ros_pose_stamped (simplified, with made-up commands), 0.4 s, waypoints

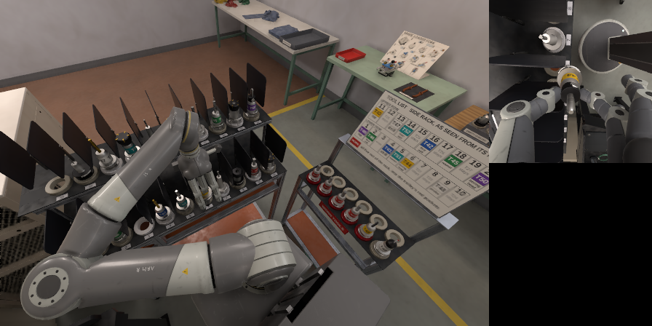R 409 -22 1212, -1 0 -100, -98 19 0, 27, tips 0 -26 176, 30 94 176, 0 24 179, -30 94 176. Base. Head -40 52. Camera -2 109 1842, 47 -40 -79, -64 -77 0
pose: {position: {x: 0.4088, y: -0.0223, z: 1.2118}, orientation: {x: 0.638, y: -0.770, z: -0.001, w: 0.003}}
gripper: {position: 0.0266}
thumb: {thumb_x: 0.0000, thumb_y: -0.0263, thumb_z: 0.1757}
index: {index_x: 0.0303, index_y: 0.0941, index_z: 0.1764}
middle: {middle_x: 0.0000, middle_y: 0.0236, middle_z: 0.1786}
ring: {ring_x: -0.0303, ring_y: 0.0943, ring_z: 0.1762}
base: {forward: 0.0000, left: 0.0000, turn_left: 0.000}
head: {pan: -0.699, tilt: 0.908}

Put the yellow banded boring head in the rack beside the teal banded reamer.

pose: {position: {x: 0.4691, y: -0.0308, z: 1.1923}, orientation: {x: 0.638, y: -0.770, z: 0.001, w: -0.001}}
gripper: {position: 0.0118}
thumb: {thumb_x: 0.0000, thumb_y: 0.0000, thumb_z: 0.1649}
index: {index_x: 0.0303, index_y: 0.0941, index_z: 0.1763}
middle: {middle_x: 0.0000, middle_y: -0.0173, middle_z: 0.1573}
ring: {ring_x: -0.0303, ring_y: 0.0942, ring_z: 0.1762}
